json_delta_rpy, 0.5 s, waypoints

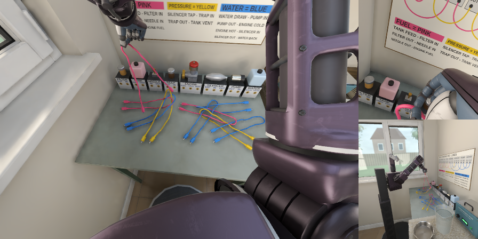R 559 1 325, 19 28 -94, 83 -56 0, 0, tips 15 33 91, 16 45 93, 5 38 53, -9 37 47, -19 36 43. Base. Head -18 56. Camera 119 -23 529, 53 -17 -83, -31 -95 0

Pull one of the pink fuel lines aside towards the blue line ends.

{"arm": {"position": {"x": 0.6, "y": 1.9, "z": 0.0}, "rotation": {"roll": 0.2, "pitch": 0.0, "yaw": -0.2}, "thumb": {"thumb_x": 3.0, "thumb_y": 23.0, "thumb_z": -17.0}, "index": {"index_x": 5.0, "index_y": -21.0, "index_z": -18.0}, "middle": {"middle_x": 0.0, "middle_y": 0.2, "middle_z": -0.1}, "ring": {"ring_x": -0.1, "ring_y": 0.2, "ring_z": 0.0}, "little": {"little_x": 0.3, "little_y": 0.0, "little_z": 0.1}}, "base": {"forward": 0.5, "left": 0.1, "turn_left": 0.0}}
